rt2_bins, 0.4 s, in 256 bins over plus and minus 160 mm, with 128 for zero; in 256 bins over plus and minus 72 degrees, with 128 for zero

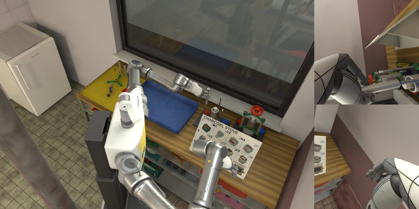R 533 -177 1255, 0 0 -100, 100 0 0, 104, tips 9 -10 133, 25 112 135, 6 113 135, -11 113 131. L 524 496 1097, 80 32 -52, -44 89 -13, 2, tips 17 -38 133, 17 -63 135, 7 -48 68, -11 -47 60. Base. Camera 285 -812 2407, -6 67 -74, 100 9 -1

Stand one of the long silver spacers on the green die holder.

0 128 128 128 128 128 128 0 128 128 128 128 128 128 128 128 128 128 128 128 127 128 121 128 128 128 255 128 128 128 128 128 128 128 128 128 128 128 128 128 128 128
